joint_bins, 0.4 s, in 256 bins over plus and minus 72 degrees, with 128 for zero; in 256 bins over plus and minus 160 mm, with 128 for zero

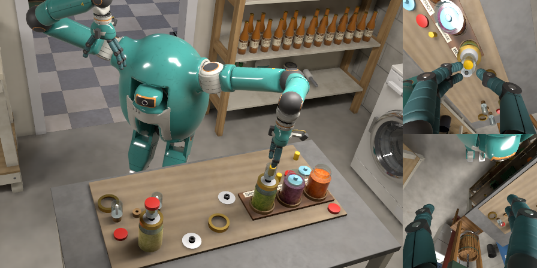R joints 129 60 -51 106 136 -115 3, 282 -115 398, 0 0 -100, 0 100 0, 126, tips 0 -75 146, 12 74 147, -12 74 147. L joints 97 109 -69 84 -74 107 10, 367 567 254, -1 -1 -100, 99 17 -1, 23, tips 0 20 146, 12 -20 147, -12 -20 147. Torso joints 463. Base. Camera 1560 622 1259, -75 -20 -63, -34 94 10

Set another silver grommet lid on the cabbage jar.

128 128 128 128 128 128 128 255 128 128 128 128 128 128 128 128 128 128 128 128 128 128 128 128 47 128 128 128 128 127 128 128 128 128 128 128 128 128
